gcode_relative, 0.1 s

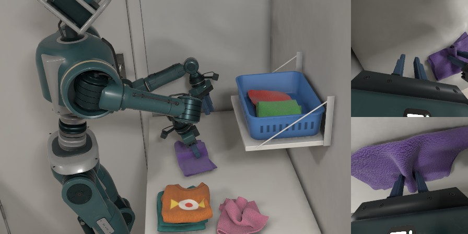R 430 19 780, 34 -3 -94, 8 100 0, 30. L 543 179 869, 24 -28 -93, -75 -66 0, 24. Base. Camera -25 -1564 1845, 20 85 -48, 96 -27 -8

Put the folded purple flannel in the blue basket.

T1 G91 G1 X1.0 Y0.3 Z0.1 A0.4 B0.2 C-0.4 S26.9
